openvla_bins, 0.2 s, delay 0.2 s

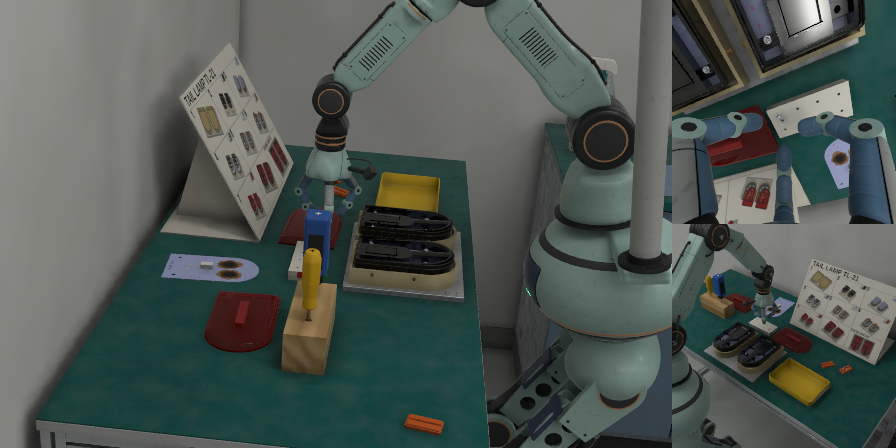R -19 -13 1952, -5 91 40, -84 18 -52, 39, tips 0 -34 136, 22 13 133, -20 12 133. Base. Camera 871, 6 -91 -40

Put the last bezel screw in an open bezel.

126 126 131 128 138 133 47 128 131 128 128 128 128 128 128 128 128 128 128
